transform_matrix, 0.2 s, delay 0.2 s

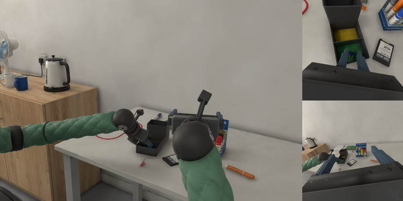R 615 -355 1068, 93 35 -7, 35 -93 2, 110. L 878 -32 777, 66 -14 -74, -21 -98 0, 26. Base. Camera -74 -624 1339, 81 49 -30, 53 -85 3
right matrix: 0.058 0.354 0.933 0.615 0.048 -0.935 0.352 -0.355 0.997 0.024 -0.072 1.068; gripper: 0.110
left matrix: 0.725 -0.207 0.656 0.878 -0.154 -0.978 -0.138 -0.032 0.671 -0.001 -0.742 0.777; gripper: 0.026
base: 0.000 0.000 0.000

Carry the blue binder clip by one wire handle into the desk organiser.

right matrix: 0.058 0.354 0.933 0.616 0.048 -0.935 0.352 -0.355 0.997 0.024 -0.071 1.068
left matrix: 0.726 -0.207 0.656 0.861 -0.154 -0.978 -0.138 -0.028 0.671 -0.001 -0.742 0.815
